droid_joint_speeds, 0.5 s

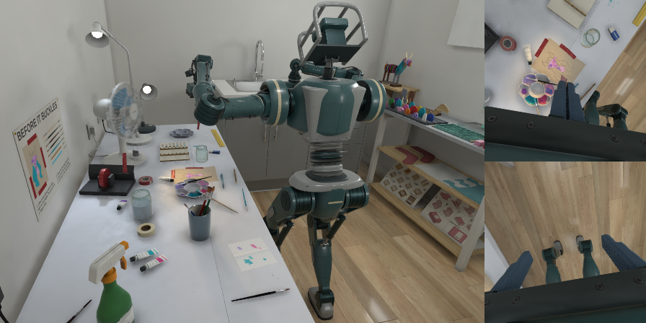R joints 98 20 -85 87 -83 98 -113, 478 -53 266, 0 0 -100, 0 -100 0, 110. L joints 85 126 -57 129 105 -97 26, 211 488 321, 24 8 -97, 34 -94 0, 1. Torso joints 349. Base. Camera -1113 623 685, 88 -22 -42, -23 -97 3

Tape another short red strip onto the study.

[0.00, 0.01, 0.00, 0.01, 0.00, 0.00, 0.00, 0.00, 0.00, 0.00, 0.01, 0.01, 0.00, 0.00, 0.01, 1.00, 0.000, 0.019, -0.008, 0.154]
